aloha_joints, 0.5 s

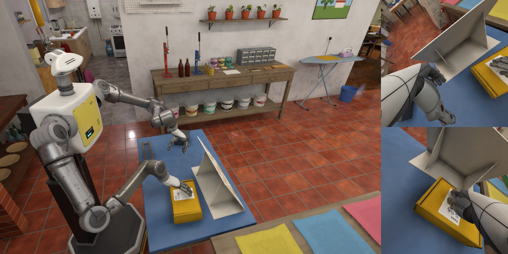R joints 27 32 -52 112 22 -83 50, 543 -113 860, -20 -5 -98, 95 23 -21, 39, tips 30 105 101, 29 155 105, 4 166 109, -19 156 105. L joints 48 39 -56 121 45 -103 94, 557 109 995, -29 -13 -95, -91 -28 32, 82, tips 11 -2 134, 25 -100 136, 6 -100 136, -11 -100 131. Torso joints 833. Base. Camera 696 -909 1821, -4 84 -54, 100 5 0
[0.832, 0.685, -0.972, 2.120, 0.779, -1.803, 1.640, 0.79, 0.011, -0.002, 0.134, 0.025, -0.100, 0.136, 0.006, -0.100, 0.136, -0.011, -0.100, 0.131, 0.468, 0.551, -0.911, 1.961, 0.376, -1.457, 0.879, 0.38, 0.030, 0.105, 0.101, 0.029, 0.155, 0.105, 0.004, 0.166, 0.109, -0.019, 0.156, 0.105, 0.833, 0.000, 0.000, 0.000]

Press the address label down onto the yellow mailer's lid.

[0.833, 0.684, -0.972, 2.115, 0.780, -1.801, 1.637, 0.79, 0.010, -0.002, 0.134, 0.024, -0.100, 0.136, 0.006, -0.100, 0.136, -0.011, -0.101, 0.131, 0.460, 0.548, -0.917, 1.940, 0.367, -1.435, 0.875, 0.38, 0.031, 0.104, 0.102, 0.029, 0.155, 0.104, 0.005, 0.166, 0.110, -0.019, 0.156, 0.106, 0.832, 0.000, 0.000, 0.000]
